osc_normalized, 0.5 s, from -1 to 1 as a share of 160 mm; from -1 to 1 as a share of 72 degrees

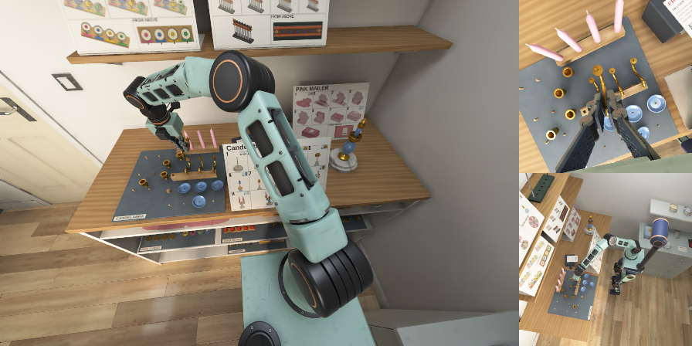R 562 389 191, 23 -3 -97, -18 -98 -1, 7. Base. Head -7 53. Camera -6 126 715, 60 -7 -80, -11 -99 0

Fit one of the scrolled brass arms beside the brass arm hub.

[-0.018, -0.647, 0.402, -0.002, -0.007, -0.145, 0.99, 0.000, 0.000, 0.000, 0.000, 0.000]
